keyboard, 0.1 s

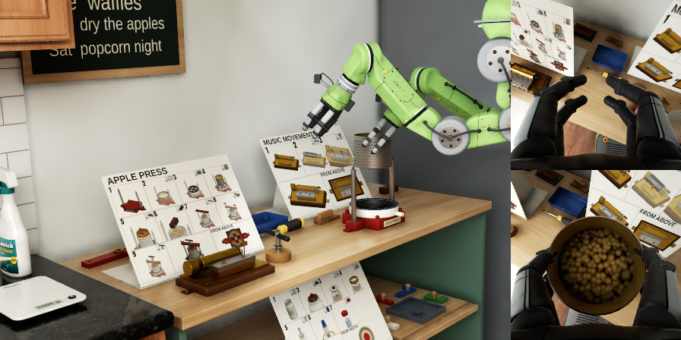R 359 334 2139, -61 77 20, 30 -1 95, 111, tips 18 -63 148, 18 64 148, -18 63 147, -18 -63 148. L 159 258 1947, -56 79 26, 44 2 90, 27, tips 18 22 146, 18 -21 146, -18 -21 146, -18 21 147. Base. Camera 592, -1 19 98, 100 4 0

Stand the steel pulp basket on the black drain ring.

R> f20 x15 L> x1
